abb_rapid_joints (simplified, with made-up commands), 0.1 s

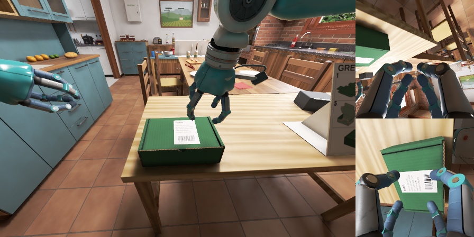R joints 78 33 -78 104 68 -78 -43, 445 -51 940, 23 8 -97, -64 76 -9, 67, tips 0 -40 123, 40 0 123, 0 40 123, -39 0 123. L joints 56 91 -82 134 19 -31 13, 437 303 971, 69 -33 -65, 9 92 -37, 15, tips 0 14 123, 15 0 123, 0 -14 123, -15 0 123. Torso joints 493. Base. Head 3 35. Camera 165 5 1104, 82 5 -57, 6 -100 0
T_ROB_R: MoveAbsJ [77.8,33.1,-77.9,103.7,67.6,-78.5,-42.7], v10, fine, tool0;
T_ROB_R: g_MoveTo 66.6;
T_ROB_R: Set_thumb [0.0,-39.6,122.9];
T_ROB_R: Set_index [40.3,0.0,123.3];
T_ROB_R: Set_middle [0.0,40.4,123.5];
T_ROB_R: Set_ring [-39.3,0.0,123.4];
T_ROB_L: MoveAbsJ [55.8,91.4,-82.4,134.1,18.5,-30.7,13.4], v10, fine, tool0;
T_ROB_L: g_MoveTo 15.0;
T_ROB_L: Set_thumb [0.0,14.0,123.1];
T_ROB_L: Set_index [14.6,0.0,123.4];
T_ROB_L: Set_middle [0.0,-14.4,123.5];
T_ROB_L: Set_ring [-14.7,0.0,123.2];
Set_torso [493.2];
Set_base [0.0,0.0,0.0];
Set_head [3.2,34.8];

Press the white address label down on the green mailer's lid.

T_ROB_R: MoveAbsJ [76.3,40.1,-74.8,110.5,67.9,-79.0,-35.3], v300, fine, tool0;
T_ROB_R: g_MoveTo 66.2;
T_ROB_R: Set_thumb [0.0,-39.8,122.8];
T_ROB_R: Set_index [39.8,0.0,123.3];
T_ROB_R: Set_middle [0.0,40.0,123.4];
T_ROB_R: Set_ring [-39.3,0.0,122.5];
T_ROB_L: MoveAbsJ [66.0,96.4,-85.6,134.5,40.1,-32.0,5.2], v500, fine, tool0;
T_ROB_L: g_MoveTo 15.4;
T_ROB_L: Set_thumb [0.0,13.5,122.3];
T_ROB_L: Set_index [14.4,0.0,122.6];
T_ROB_L: Set_middle [0.0,-14.3,123.5];
T_ROB_L: Set_ring [-14.8,0.0,123.2];
Set_base [0.2,0.0,0.0];
Set_head [3.3,34.7];
